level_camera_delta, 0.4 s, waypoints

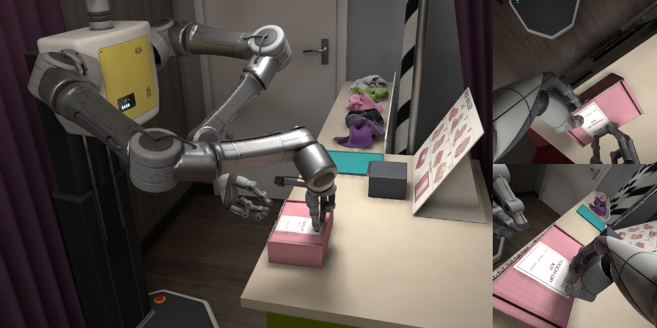R 140 649 1047, 0 100 0, 29 0 96, 30, tips 15 27 134, 25 74 135, 7 73 135, -11 43 71. L 8 619 1087, 88 40 -26, 39 -91 -11, 15, tips 16 -35 134, 26 -66 136, 7 -68 136, -11 -44 71. Base. Camera 1581, -3 41 91, 100 7 0

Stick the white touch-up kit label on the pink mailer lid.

R498506500500500501494t500505499i500497500m500498499r500500498 L452470514500500500499t500499500i500500500m500502500r500500500 B500500500
